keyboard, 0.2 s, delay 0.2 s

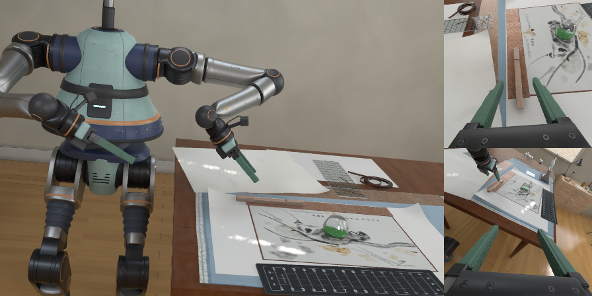R -182 471 1278, 85 50 16, 32 -25 -91, 80. L 164 577 1544, 70 72 4, 7 -1 -100, 59. Camera 669, 4 31 95, 99 -12 0

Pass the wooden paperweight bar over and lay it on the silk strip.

L> a9 r9 z21
